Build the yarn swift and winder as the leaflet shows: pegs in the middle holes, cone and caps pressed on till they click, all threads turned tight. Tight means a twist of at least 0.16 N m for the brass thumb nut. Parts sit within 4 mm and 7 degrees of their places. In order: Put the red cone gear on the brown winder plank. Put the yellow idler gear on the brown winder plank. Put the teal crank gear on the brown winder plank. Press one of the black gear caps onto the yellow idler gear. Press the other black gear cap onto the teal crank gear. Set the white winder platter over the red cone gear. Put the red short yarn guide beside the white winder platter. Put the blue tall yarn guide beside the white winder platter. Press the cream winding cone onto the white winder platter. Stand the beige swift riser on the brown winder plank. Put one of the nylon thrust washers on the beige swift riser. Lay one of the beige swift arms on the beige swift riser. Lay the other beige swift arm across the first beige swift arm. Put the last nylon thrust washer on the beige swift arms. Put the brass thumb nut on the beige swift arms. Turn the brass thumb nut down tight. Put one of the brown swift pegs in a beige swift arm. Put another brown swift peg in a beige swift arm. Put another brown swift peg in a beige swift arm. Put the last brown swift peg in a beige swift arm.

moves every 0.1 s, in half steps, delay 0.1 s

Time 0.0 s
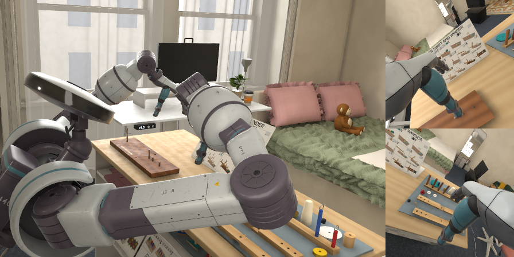C517 R533621553499600499590501544119t521486652i530630654m506630655e545592434 L487622691500600500411500455119t521514652i530370654m506370654e376640679

hold
R500496500 L500496500
R500488500e507508509 L500486500e508498499
R498476500e510508514 L498474500e510490498
R498466500e508498513 L498464500e510480498
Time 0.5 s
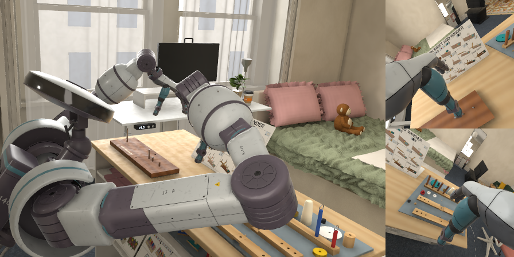C517 R532619553499600500590501544119t521486652i530630654m506630655e546592435 L487620691500600500410500455119t521514652i530370654m506370654e376640679

R498456500e506488513 L498456498e516476499
R498450500e504482513 L500448498e521472497
R500448500500500498500e502474510 L500448500e517466497
R502450500e499470506 L500452502e510464498
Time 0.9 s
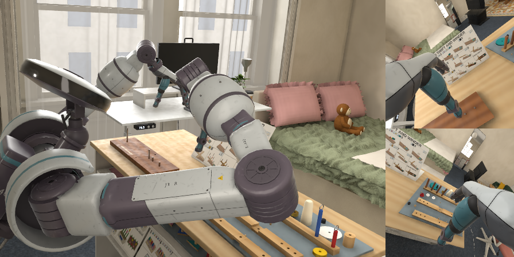C517 R532609552500600500590500544119t521486652i530630654m506630655e547590438 L486610691500600500410500455119t521514652i530370654m506370654e380635679

R500460500e499472504 L500462500e505468497
R498460500e499470504 L500460500500500498500e505466497
R500456500e497466504 L500454500e505462497
R500454500e497466504 L500452500e507460497
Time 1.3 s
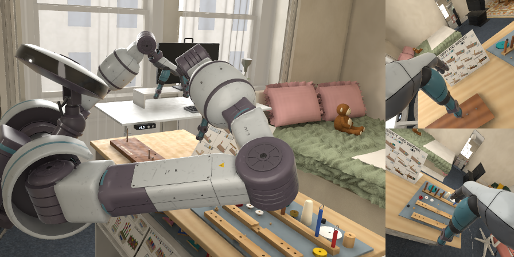C517 R532599552500600500590500544119t521486652i530630654m506630655e547584439 L486601691501600500411501455119t521514652i530370654m506370654e382628678

R500454500e497466504 L500454498e509460497
R500456500e496464501 L500458500e505460497
R500458500e496464501 L500460500e505462497
R500456500e496464501 L500456500e505460497
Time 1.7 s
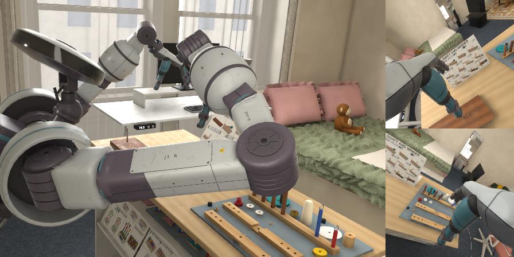C517 R532590552500600500590500544119t521486652i530630654m506630655e546576439 L486592691501600500410501455119t521514652i530370654m506370654e383619678

R500456500e496464501 L500454500e505458497
R500458500e496464499 L500458500e503460496
R500460500e494464499 L500460500e503462496
R500464500e494468499 L500464500502500500500e501464496
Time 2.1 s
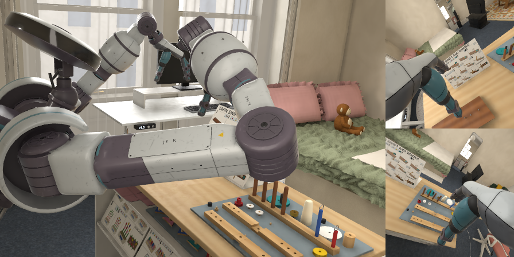C517 R532581552500600500590500544119t521486652i530630654m506630655e545569440 L486582691501600500410501455119t521514652i530370654m506370654e384611677

R500466500e494470499 L500464500e501466494
R500462500e492464499 L500462500e501462494
R500462500e492466497 L500464500e499462494
R502474500e492472497 L500476500e497468493
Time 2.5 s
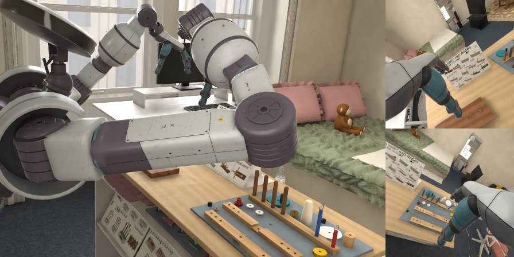C517 R532573552500600500590500544119t521486652i530630654m506630655e544561440 L486574691501600501411501455119t521514652i530370654m506370654e384603676

R502488500500500502500e494484497 L502488500500500502500e497476493
R504500501e498498500 L504500503e501492494
Re501508504
L502502500
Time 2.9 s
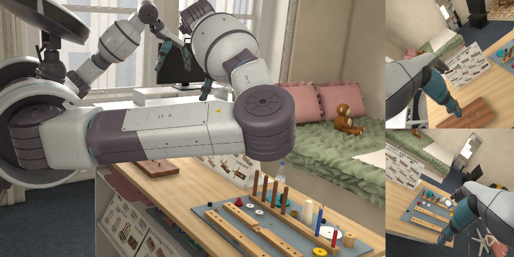C517 R532571552499600499590501544119t521486652i530630654m506630655e543558439 L487573692500600501410500455119t521514652i530370654m506370654e384598675

hold
hold
hold
B500502501
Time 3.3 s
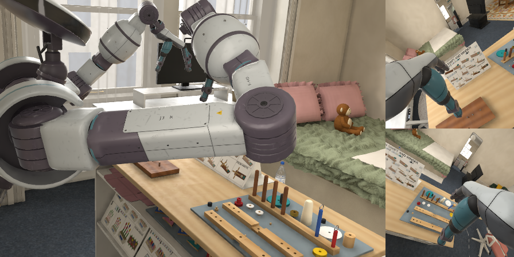C517 R533571553499600500590501544119t521486652i530630654m506630655e543559439 L487573692500600501410500455119t521514652i530370654m506370654e384599675

B501506501
B501510502
L499500506498500500500 B502514503
B502519505
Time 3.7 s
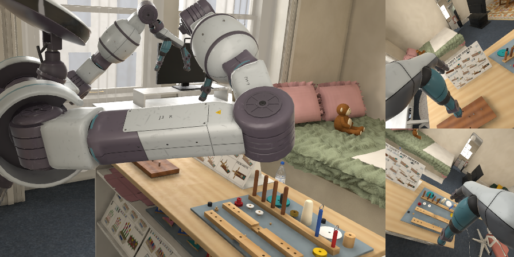C517 R532571555499600500590501544119t521486652i530630654m506630655e543559442 L485573694500600501411500455119t521514652i530370654m506370654e383599677

B503523505
B503526506
B504529507
R500500502 B504531507
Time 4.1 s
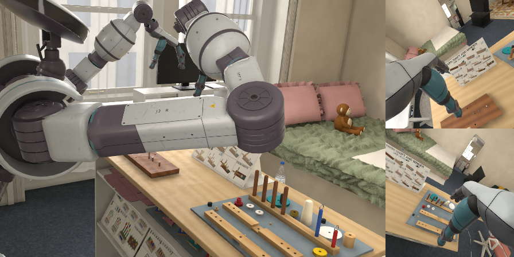C517 R527571567499600500589501546119t521486652i530630654m506630655e541559453 L478572705500600500411500454119t521514652i530370654m506370654e378599685

B504534508
B504536508
B505538509
B505538509
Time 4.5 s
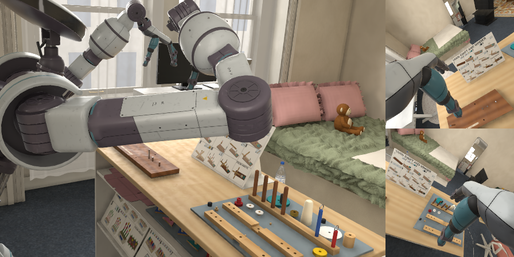C517 R521571584499600500588501548119t521486652i530630654m506630655e537559470 L469572721500600500413500452119t521514652i530370654m506370654e369599698

B505539509
B505539509
B505539509
B504538509
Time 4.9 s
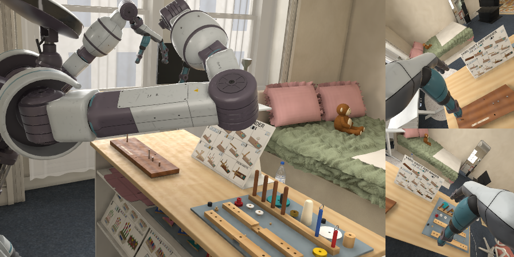C517 R513571604499600500586501550119t521486652i530630654m506630655e532559489 L458572739500600500414500449119t521514652i530370654m506370654e358599713

B504537509
B504535508
B504533507
B504531507
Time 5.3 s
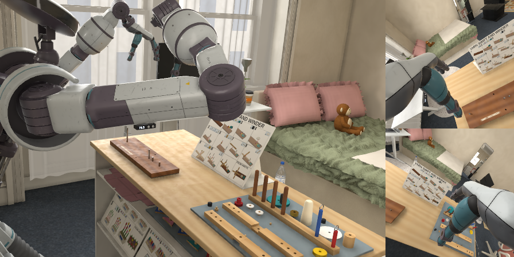C517 R505571621499600500585501552119t521486652i530630654m506630655e527559508 L446572755500600500415500447119t521514652i530370654m506370654e347599727

B504528507
B503524506
B502520505
B502517504
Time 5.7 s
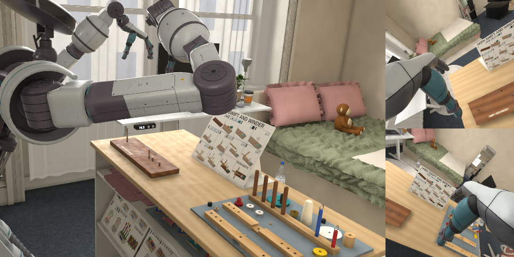C517 R500571633499600499584501554119t521486652i530630654m506630655e523559522 L439573766500600500416500446119t521514652i530370654m506370654e339599738

B502513503
B501508501
B500504501
hold
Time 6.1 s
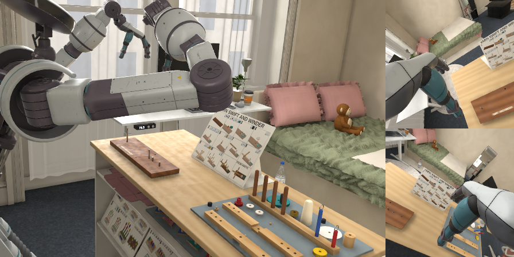C517 R496571640499600499584501555119t521486652i530630654m506630655e521559528 L434573772500600500417500445119t521514652i530370654m506370654e335599742

hold
hold
hold
hold
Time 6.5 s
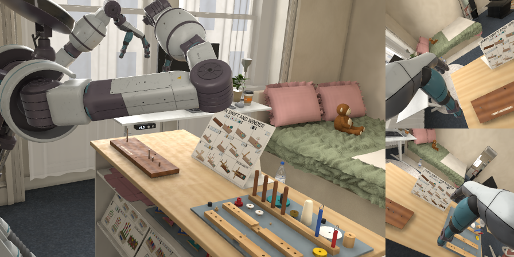C517 R497571639499600500584501555119t521486652i530630654m506630655e521559529 L434572772500600500417500445119t521514652i530370654m506370654e335599743

hold
Ri501500500
Ri502500500m501500500
Ri503500500m502500500
Rm503500500
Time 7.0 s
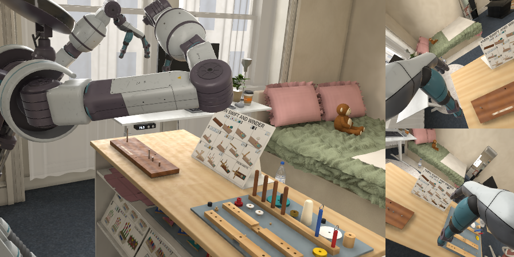C517 R496571640499600500584501555119t521486652i531629654m506630655e521559529 L434572772500600500417500445119t521514652i530370654m506370654e334599743

hold
hold
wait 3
R498502502
R495504503501500504500
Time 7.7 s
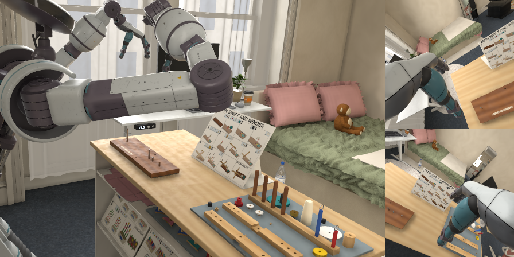C517 R496571640499600500584501555119t521486652i533629654m509630655e521559529 L434572772500600500417500445119t521514652i530370654m506370654e334599743

R491508507505500509500e501506496
R486510510508502513500e501508494
R480514511509502518500e499504492
R474516512511502522500e500508490
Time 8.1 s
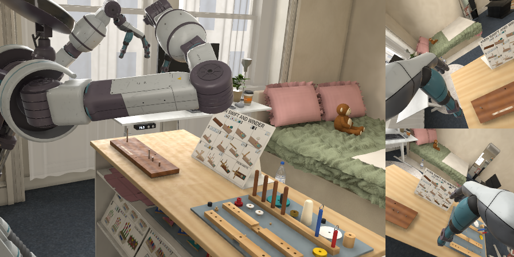C517 R494572641494600503584504554119t521486652i533629654m509630655e521560528 L434572772500600500417500445119t521514652i530370654m506370654e334599743

R469516515512502526500e502514488
R463516518515504531500e502518488
R458518520515506535500e502518486
R454510521516508541500e500516484
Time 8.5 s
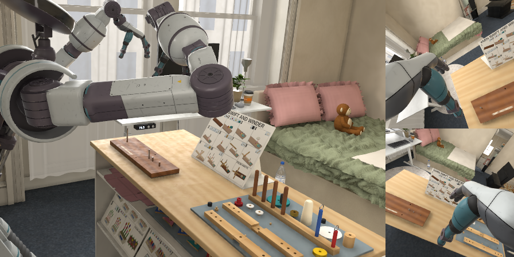C517 R487576645476596511583515553119t521486652i533629654m509630655e521562526 L434573772500600500417500445119t521514652i530370654m506370654e335599743

R448510520517512547500e501522482
R444506520518514553500e499522480
R442500519517516559500e499524478
R442492519514518565500e501530478
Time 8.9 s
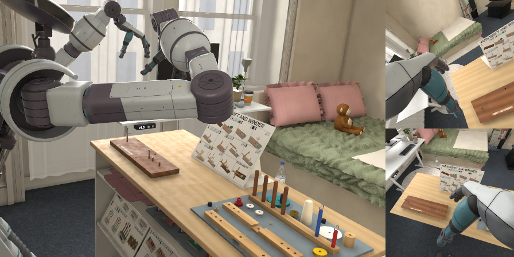C517 R475577650448582524579535549119t521486652i533629654m509630655e522566523 L434572772500600500417500445119t521514652i530370654m506370654e334599743

R443484517514520569500e500530476
R447474518511524575500e498526473
R453464517508526580500e498530471
R461456514505528586500e496532471
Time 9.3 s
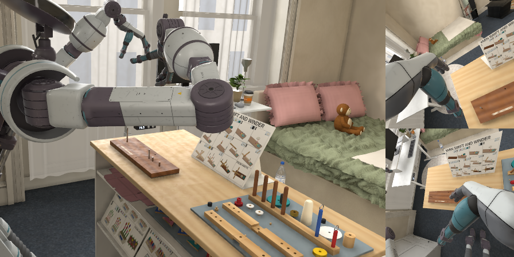C517 R462572654421547540561566543119t521486652i533629654m509630655e522571518 L434572772500600500417500445119t521514652i530370654m506370654e335599743

R475450514502530591500e495532465
R490442515497532597500e495532467
R508446513492532602500e495536467
R524444512490532606500e493534467
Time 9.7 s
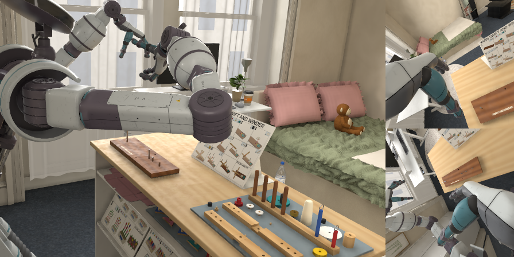C517 R455560658419494559517593533119t521486652i533629654m509630655e521577513 L434572772500600500417500445119t521514652i530370654m506370654e334599743

R543448513487532609500e491534464
R561454512485532611500e491534466
R578468508482530615500e489534466
R592482506482530617500
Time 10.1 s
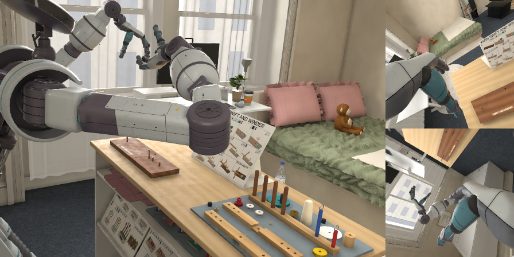C517 R465547662459452578453584527119t521486652i533630654m509630655e519583506 L434572772500600500417500445119t521514652i530370654m506370654e334599743

R598492507482528617500
R599504511482526615500
R593508516485524611500
R584512521488524603500
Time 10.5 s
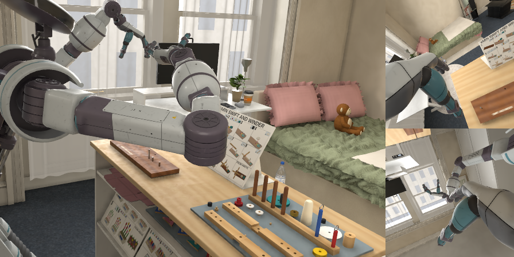C517 R487545665519456588410527533119t521486652i533630654m509630655e517587500 L434572772500600500417500445119t521514652i530370654m506370654e334599743

R573516524489524597500
R565522522489524593500
R559532521490526592500e508484524
R554544517488528589500e508480524
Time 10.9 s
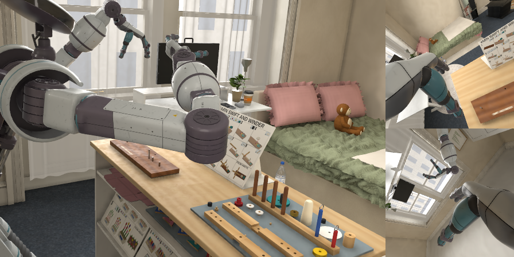C517 R505549669554492584419466549119t521486652i533630654m509630655e518586502 L434572772500600500417500445119t521514652i530370654m506370654e334599743

R549554512488528587500e507478521
R542560505489530583500e505476521
R535568497488532579500e505478521
R528572490486534575500e505480521
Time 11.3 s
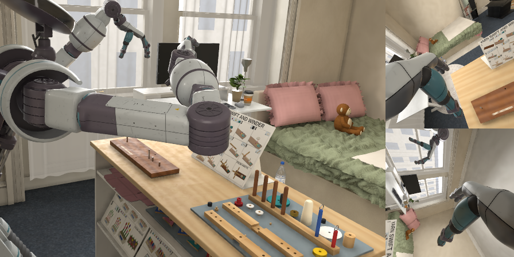C517 R516562672560537571464433565119t521486652i533630654m509630655e519582507 L434572772500600500417500445119t521514652i530370654m506370654e334599743

R523578485485536571500e505480521
R518574478486538565500e505478519
R515574468486540561500e502476514
R514572460485542554500e502482510
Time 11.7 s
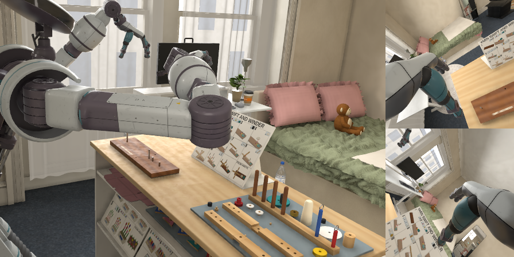C517 R520579668547572552517435574119t521486652i533630654m509630655e520578510 L434572772500600500417500445119t521514652i530370654m506370654e334599743

R515564454484544548500e501476508
R512568447485544544500e501484508
R511554445486544540500e500480502
R509554443484542536500e501490504
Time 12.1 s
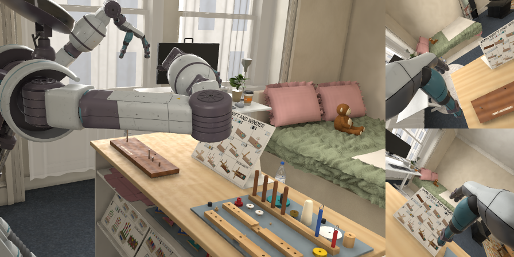C517 R523595658530590532560456567119t521486652i533630654m509630655e520575511 L434572772500600500417500445119t521514652i530370654m506370654e334599743

R507542444485540530500e499484504
R502544446486538526500e500486502
R500532449487536520500e500482502
R498532451485532518500
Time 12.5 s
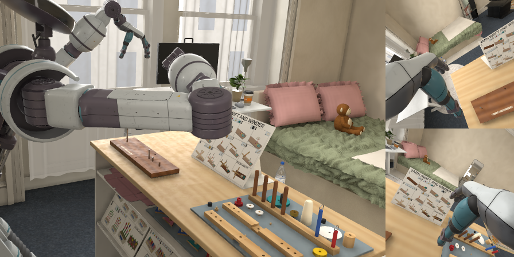C517 R524605645514597517585479549119t521486652i533630654m509630655e520573511 L434572772500600500417500445119t521514652i530370654m506370654e334599743

R497524455485528516500
R498520461488526514500
R497516465490522511500e499490504
R497512469491518509500e500488502
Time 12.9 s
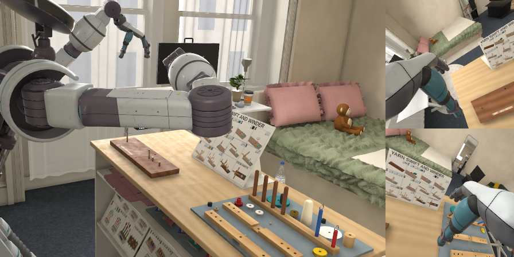C517 R523611635505600506595493531119t521486652i533630654m509630655e520572511 L434572772500600500417500445119t521514652i530370654m506370654e334599743

R498508475491516505500e501492504
R497506481493512505500e501498506
R498504490495508503500e500494500
R499504494e500496500
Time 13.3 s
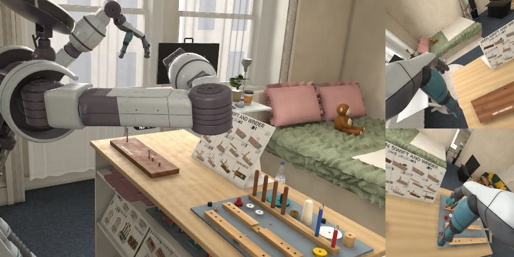C517 R522613629501600501598499520119t521486652i533630654m509630655e520571511 L434572772500600500417500445119t521514652i530370654m506370654e335599743

R500502498
hold
hold
hold
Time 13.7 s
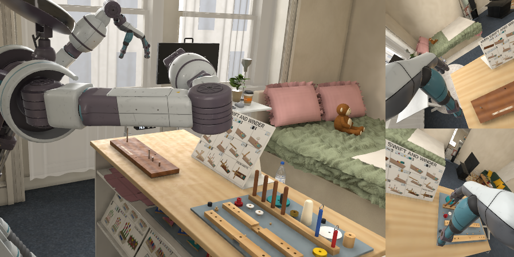C517 R522613629500600500598500518119t521486652i533630654m509630655e520570511 L434572772500600500417500445119t521514652i530370654m506370654e335599743

R500498500t500502501i501495501m500498500 L498502500e488492500
R502494498t500505501i501491501m500494500 L494502499500498500500e480488499
R505498497500502500500t500509501i500489500m500491500 L486504496500496500500e466484499
R511506494500506500500t500511501i500490500m500490500 L479510493500494500500e456486497
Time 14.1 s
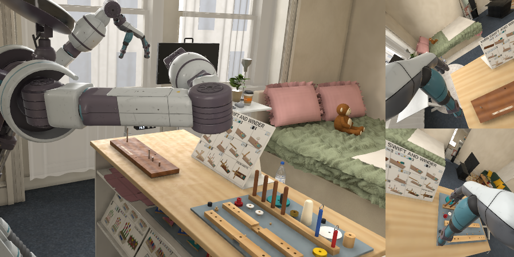C517 R522613629500600500598500518117t521488652i534624655m509628654e520570511 L433573772500600500417500444119t521514652i530370654m506370654e333598743

R520522491500510500500t500511501i500490500m500489500 L469514491500490500500
R528532488500512500500i500490500m500489500 L463514490500488500500
R531546485500514500500i500490500m500489500 L461518490500488500500
R533550485500516500500t500502498i500490500m500489500 L461518490498488500500
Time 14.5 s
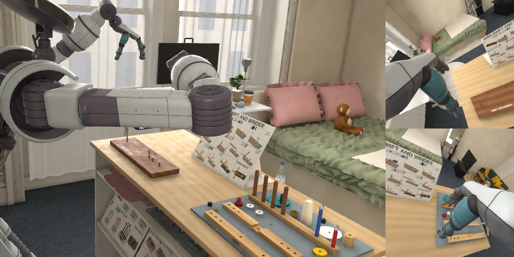C517 R526617627499600500599501512089t522502655i534610655m509614654e520572510 L428575770500600500421500439119t521514652i530370654m506370654e323596741

R533550485500516500500t500505499i500489500m500489500 L459518488498488500500
R535552485500514498500t500508499i500489500m500489500e499518496 L459518488500488500500
R533552485500514498500t500510500i500489500m500489500e499516496 L459518490500488500500
R533550485500516498500t500511500i500489500m500489500e499518496 L459518490498488500500
